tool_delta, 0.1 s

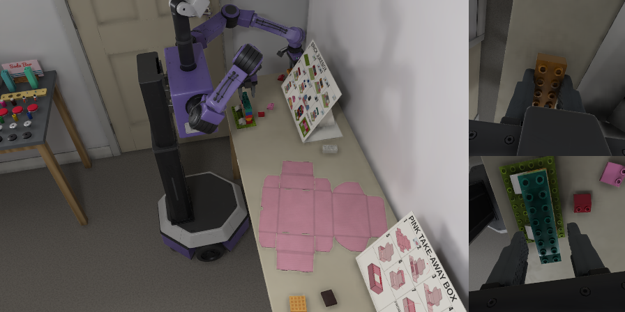R -11 1342 1590, 0 100 1, 98 0 19, 48. L 237 1426 1881, 0 100 0, 29 0 -96, 30. Base. Camera 1479, -4 74 67, 100 5 0

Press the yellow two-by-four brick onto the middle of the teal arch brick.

R456525490500500503500 L448494454500500501470 B500500500
